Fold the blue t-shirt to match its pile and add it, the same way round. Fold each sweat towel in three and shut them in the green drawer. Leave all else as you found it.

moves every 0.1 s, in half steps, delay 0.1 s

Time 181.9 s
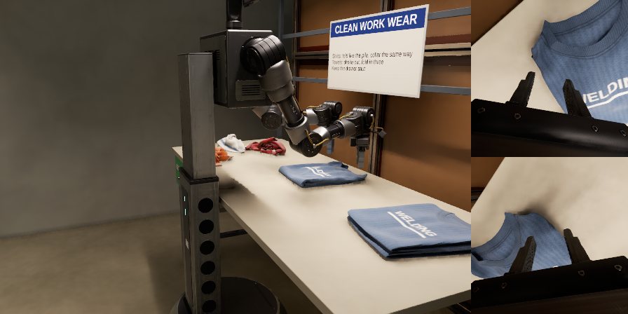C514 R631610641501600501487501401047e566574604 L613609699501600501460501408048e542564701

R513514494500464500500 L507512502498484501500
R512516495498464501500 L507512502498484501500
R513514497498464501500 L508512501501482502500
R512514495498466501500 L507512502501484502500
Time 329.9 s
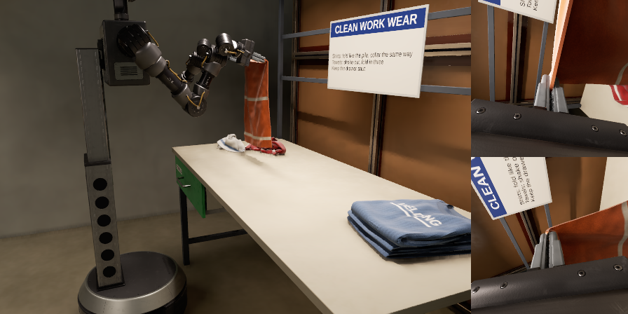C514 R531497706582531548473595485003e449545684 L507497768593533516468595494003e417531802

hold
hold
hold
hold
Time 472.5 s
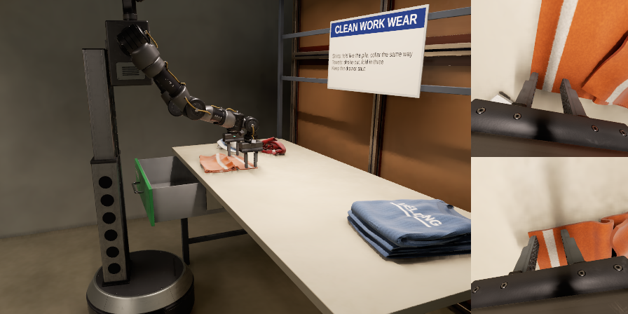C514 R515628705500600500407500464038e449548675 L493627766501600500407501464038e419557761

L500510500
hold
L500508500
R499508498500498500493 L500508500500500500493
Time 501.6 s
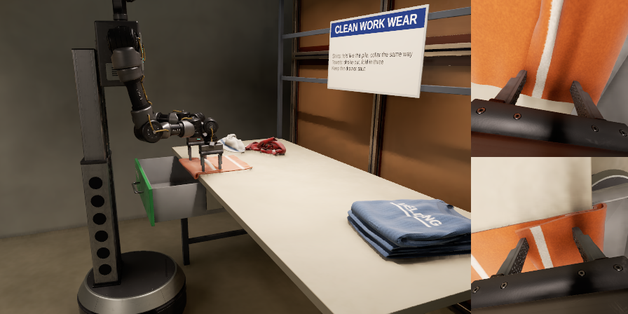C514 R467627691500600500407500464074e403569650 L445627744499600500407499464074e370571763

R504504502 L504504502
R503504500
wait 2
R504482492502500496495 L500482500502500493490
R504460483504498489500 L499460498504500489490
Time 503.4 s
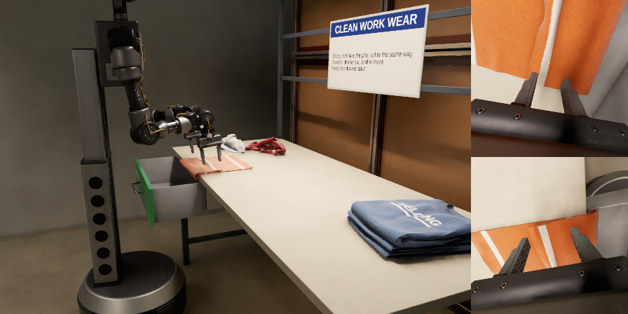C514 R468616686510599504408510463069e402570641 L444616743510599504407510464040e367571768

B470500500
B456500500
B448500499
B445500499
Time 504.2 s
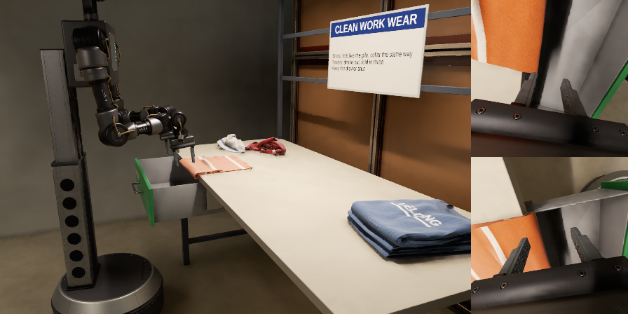C514 R437616680510599504408511464069e369570634 L413616736510599504407511464040e335571761

hold
hold
hold
hold
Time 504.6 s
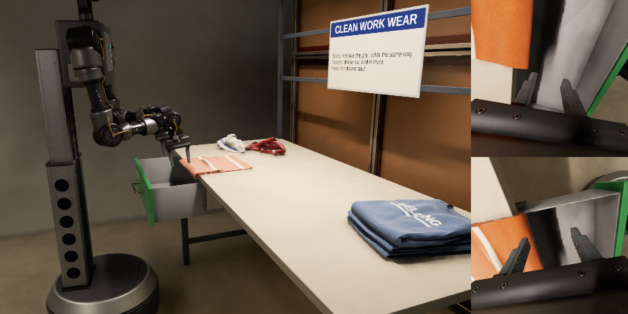C514 R432616678510599504407510464069e365570633 L408616735510599504407510464040e331571761

hold
hold
hold
hold
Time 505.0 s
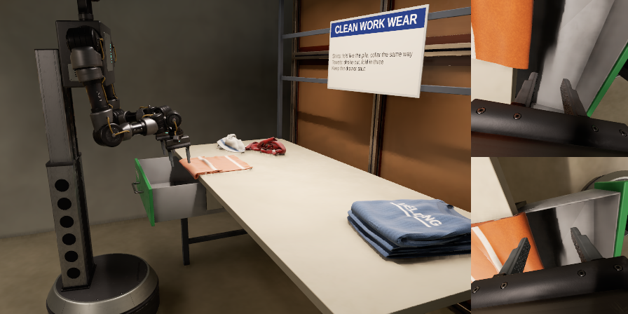C514 R431616678510599504407510463069e365570633 L408616735510599504407510464040e331571760

R496506495505500488500 L478514492500500503500
R490508490511500473500 L453526484498500504500
R484508487513500466500 L441532479498500504500
R485506489515500464500 L442530480498500504500
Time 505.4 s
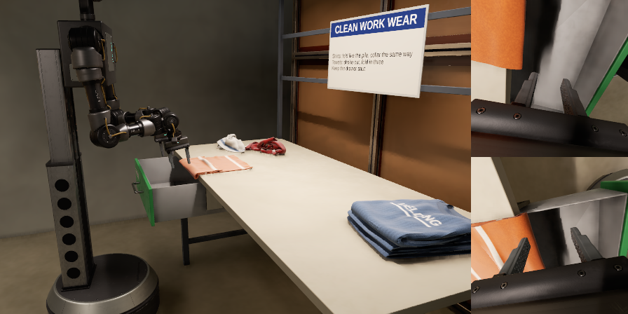C514 R431617678518598507409520464069e359571631 L404619734508600503407508464040e328571761

R488508489513500466500 L445532481498500504500
R493510488513502466500 L449536482498500504500
R502514493512502464500 L460544486498500504500
R507518499512500464500e430488506 L471552490497500505500
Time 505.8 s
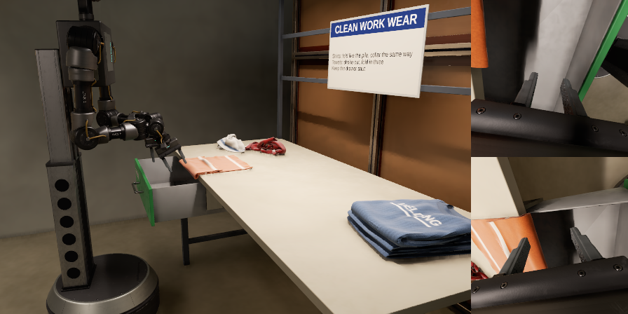C514 R429619675541590516417544467069e339571630 L393626730505600502407506464040e320571763

R511520501515500464500e449490495 L478556492497500505500
R510520502515500464500 L481558493498500504500
R510520502515500464500 L481558493498500504500
R510518502513500469500 L482552494498500504500
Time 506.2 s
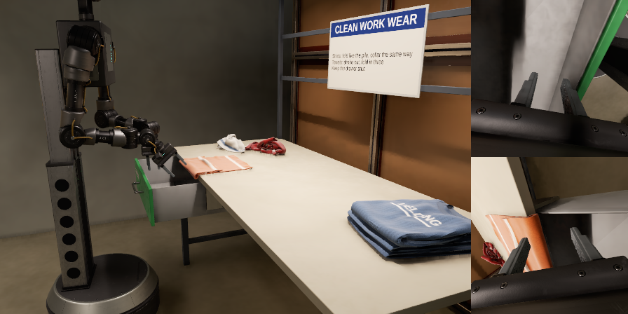C514 R431622675562574524431567473069e327569630 L387637728502600501407502463040e318571764

R507512502509500480500 L488532495
L496512498
hold
hold
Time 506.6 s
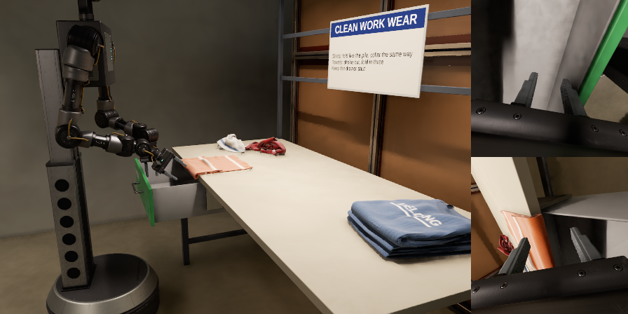C514 R432625676573562528442578478069e326568627 L385644727500600500407500464040e319571764

hold
L495500497
L491500495
L489500496
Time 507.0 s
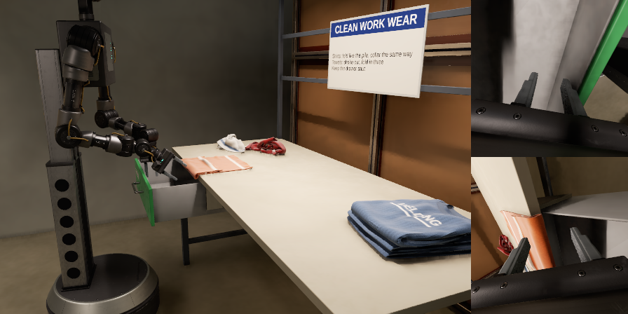C514 R432625676573563528442578478069e326568627 L384644726500600500407500464040e318571764

L489500496
L489500496
L486500496
L485500494
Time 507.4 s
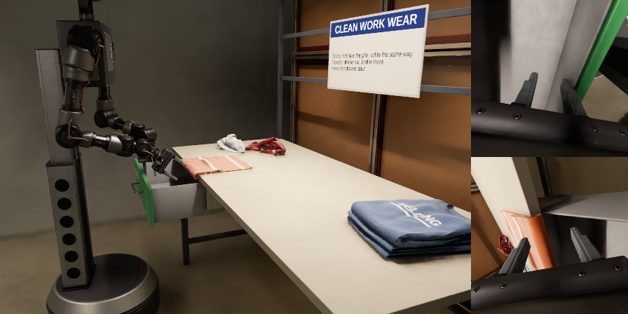C514 R432625676573563528442578478069e326568627 L382644726500600500407500463039e317571764

L485500494
L485500494
L485500494
L485500494
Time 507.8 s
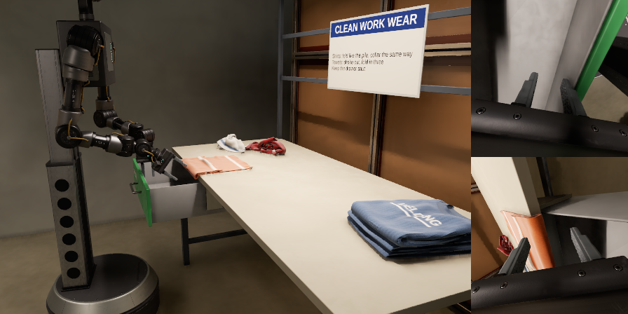C514 R432625676573563528442578478069e326568627 L380644725500600500407500463039e316571765

L485500494
L485500494
L484500493
L485500494
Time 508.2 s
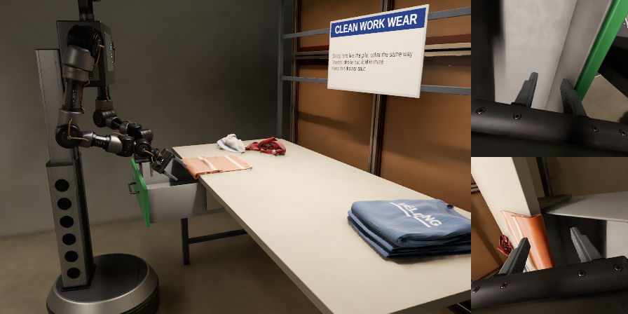C514 R432625676573563528442578478069e326568627 L378644724500600500407500463039e315571766

L485500494
L485500494
L485500494
L485500494
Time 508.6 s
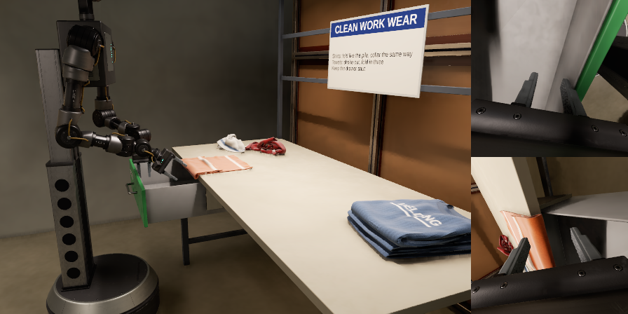C514 R432625676573563528442578478069e326568627 L375644723500600500407500463039e314571767

L485500494
L485500494
L488500495
L489500496
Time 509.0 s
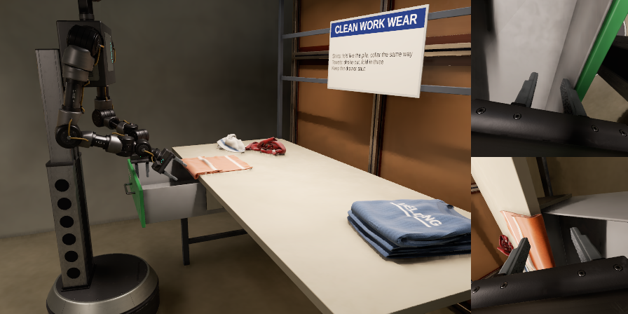C514 R432625676573563528442578478069e326568627 L373644722500600500407500463039e313571768

hold
hold
hold
R500500500500500497503 L517490504503500495533
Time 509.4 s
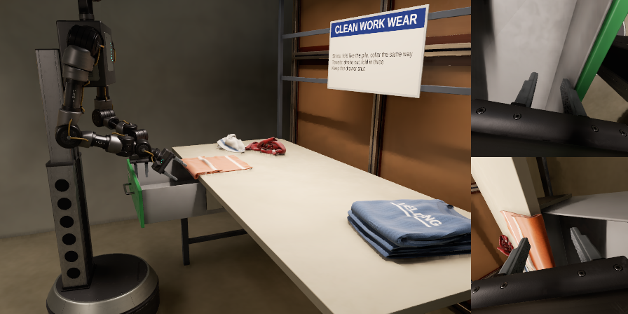C514 R432625676573563528442578478069e326568627 L372644722500600500407500464039e312571768

R500500500501500494500 L535478510507500486500
R500502500501500494500 L547472516507500484500
R502502499502500496500 L547474516507500484500
R502502499502498496500 L547474513507500484500
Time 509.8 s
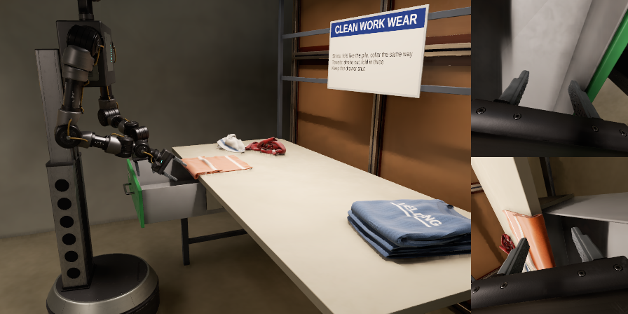C514 R432625676575560529444580478072e325568627 L379640724509600504407510464072e318570774

R502502499502498496500 L547474513507500481500
R503502500503500495500 L546476511508500475500
R504504502502500493500 L546480511510500468500
R505504503502500493500 L544484513515500464500
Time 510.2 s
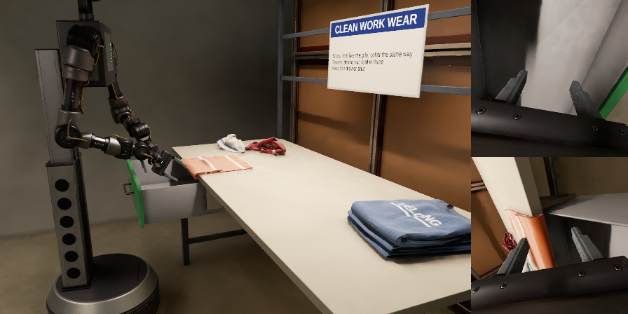C514 R433626675577557530447582479072e325568626 L389635727525596510410527465072e332568784

R507504502503500495500 L543484514515500464500
R506504501503500495500 L544484513515502464500
R504504499502500493500 L544482513515502464500
R506504501502500493500 L543480511516500463500
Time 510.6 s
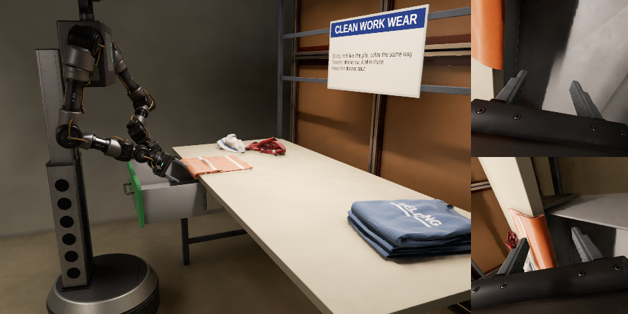C514 R434627676579553531451585480072e326568626 L398631730550585520421553469072e365556790

R506504501502500493500 L541480512516500463500
R507504502502500493500 L539486512513500466500
R508506504504500492500 L535496510513500469500
R509504505504500492500 L530502509514500470500
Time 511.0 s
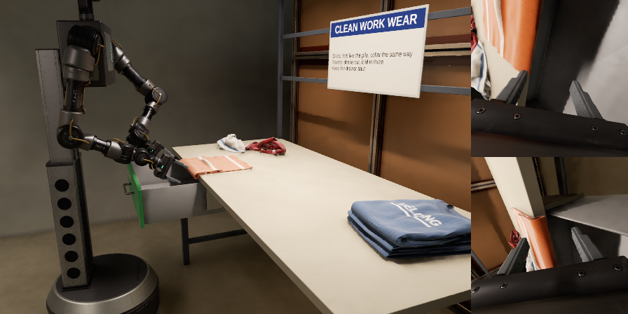C514 R435628676581549532455587481072e327569626 L406628732568569527436573475072e385546776

R509504505504500492500 L529504507513500471500
R509504505504500492500 L530504509513500471500
R511506504504500492500 L530504509511500473500
R522504508 L533500512507500481500
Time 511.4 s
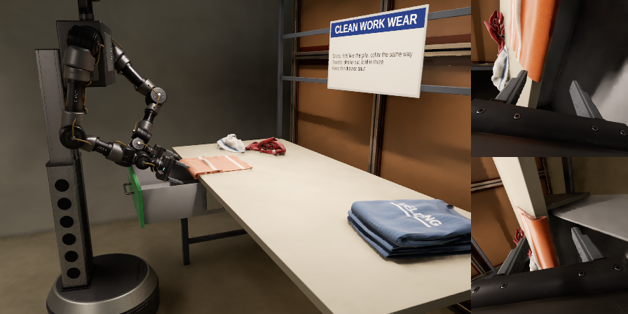C514 R437629677584542533461591484072e330569627 L414629735582547532456589484072e388545766

R537502513500500497500 L540500517
R544500518 L545500517
R547500519 L547502519
R547500519 L544500518
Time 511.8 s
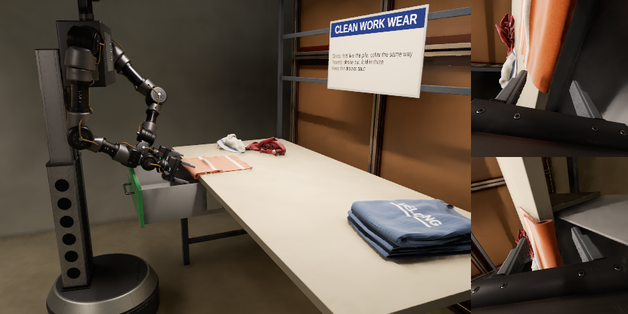C514 R445629680585540533463592485072e336571630 L422629738585541533462591486072e389545764

R545500517 L544498518
R530500511 L530498511
L512500505
hold
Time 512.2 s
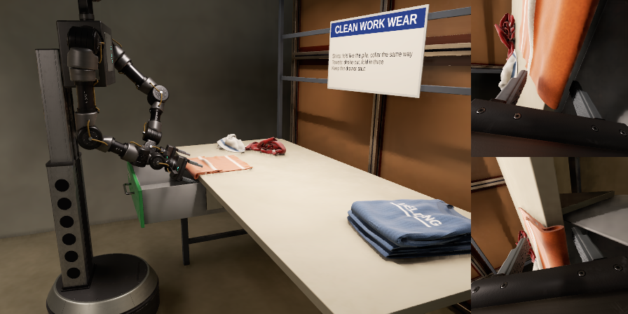C514 R453629683585541533462591485072e344571633 L430629741585541533462591486072e390543766

hold
hold
hold
R503498503 L506500501
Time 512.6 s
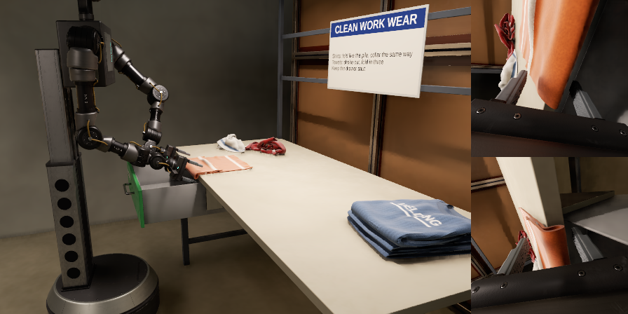C514 R453629683585541533462591485072e344571633 L430629741585541533462591486072e391543766

R507498505501502502488 L508498501499498498488
R503496503502502499500 L503496500500498497500
R497496500502500496476 L496496498502500496476
R492496496502500496500 L492496496501502494500
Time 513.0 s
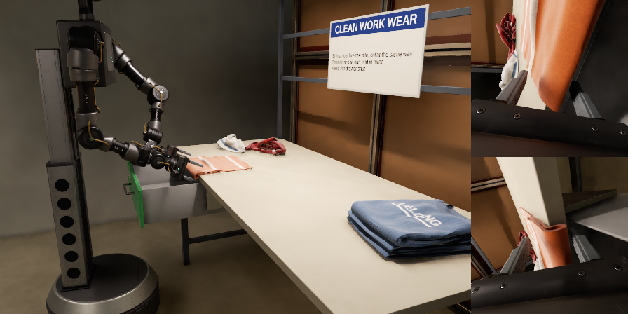C514 R453629684585540533463592486059e345571634 L431629741585540534463592485064e391543766

R492492496503500495484 L491494495501500494479
R492494496503500495500 L492494496503500495500
R493494498502500493488 L493496498503500495488
R493498498501500494500 L493496498502500496500
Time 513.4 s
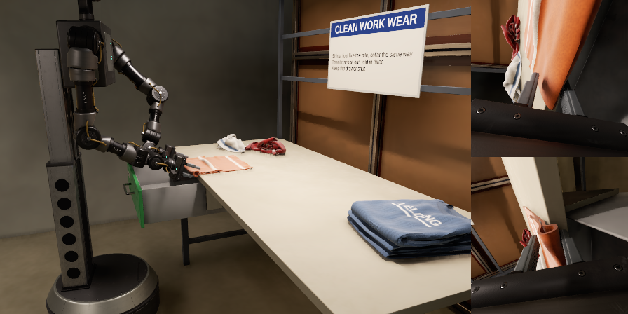C514 R452627683587536534466593487029e343571633 L429628740587536534466593487029e390543764

R493498498501500494490 L493498498502500496488
R493498498502500496490 L495498497501500494500
R495498497502500496495 L495498497502500493500
hold
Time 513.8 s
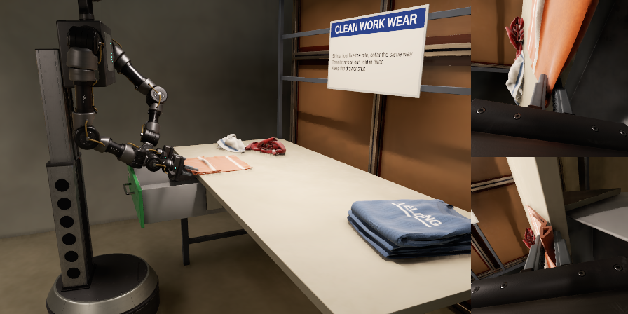C514 R450627683588533534469594488016e342571633 L428627740588532534470595488012e390544762

hold
R500500500502500499500
R498500501502500499493 L501500502500500500494
R497500500500500500493 L498500501500500500494
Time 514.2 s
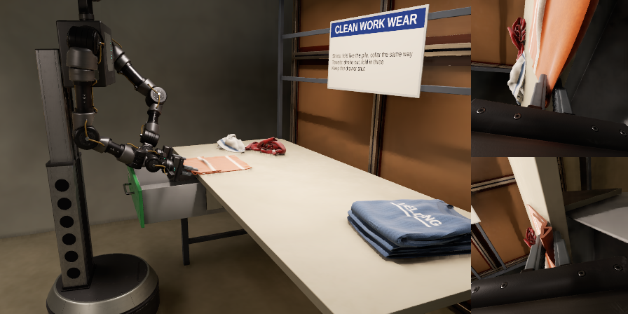C514 R450627682588532534470595489014e341571632 L428627739589531534471595488012e389544761

R497500500500500500494 L497498500500500500495
R499500498500500500494
R500500500500500500494 L500500500
hold
